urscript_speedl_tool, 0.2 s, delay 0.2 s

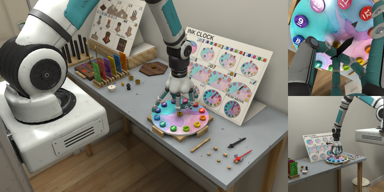R 93 654 890, 0 100 -1, 41 -1 -91, 9, tips 0 -12 133, 97 -31 141, 7 10 133, -7 11 133, -97 -31 141. Base. Camera 721, -4 55 83, 100 7 0

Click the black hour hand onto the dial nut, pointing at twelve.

speedl(in_tool([0.001, 0.000, 0.008, 0.00, 0.00, 0.00]), a=5)
rq_move(255)
set_thumb([0.000, 0.000, 0.000])
set_index([0.006, -0.005, -0.007])
set_middle([0.000, 0.000, 0.000])
set_ring([0.000, 0.000, 0.000])
set_little([-0.008, -0.002, -0.002])
set_base([0.000, 0.000, 0.00])
